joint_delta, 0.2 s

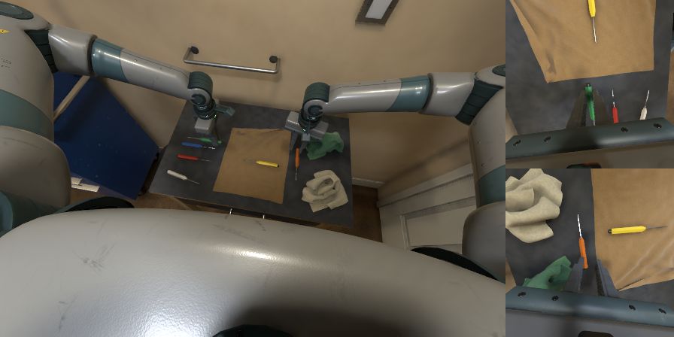R joints 79 29 -108 109 73 -71 -80, 520 -105 825, 0 0 -100, 27 96 0, 26. L joints 87 42 -119 116 73 -64 -13, 500 219 832, 0 0 -100, -100 3 0, 14. Torso joints 769. Base. Camera 116 10 1471, 41 6 -91, 15 -99 0

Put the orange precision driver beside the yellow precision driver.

R511509489489511514365500 L500500500500500500500486 B500500500
